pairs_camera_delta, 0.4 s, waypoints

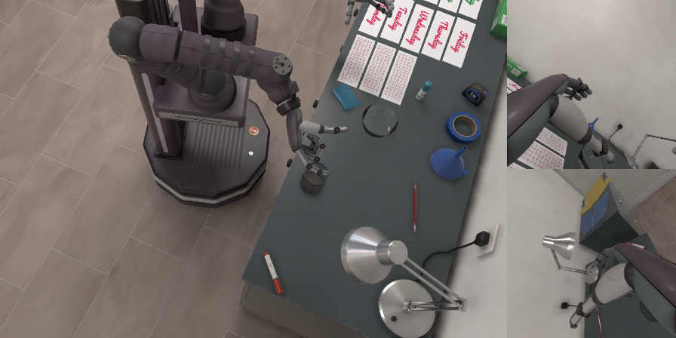R 205 -45 1178, 91 42 4, -42 91 2, 73, tips 15 -19 138, 15 101 141, 6 35 80, -9 32 71, -22 32 63. L 366 -489 1490, 15 92 -35, -96 22 17, 114, tips 15 24 137, 21 -109 141, 4 -109 141, -13 -110 136, -28 -111 118. Camera 2271, 6 -38 -92

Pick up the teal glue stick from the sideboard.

R: position x=+48 y=-32 z=+43 rotation rx=-3.4 ry=-9.6 rz=-6.2 grip=-21 thumb thumb_x=+0 thumb_y=+12 thumb_z=+1 index index_x=+0 index_y=-19 index_z=+0 middle middle_x=+0 middle_y=+0 middle_z=+0 ring ring_x=+0 ring_y=-1 ring_z=+0 little little_x=+0 little_y=+0 little_z=+0 | L: position x=+0 y=+0 z=+0
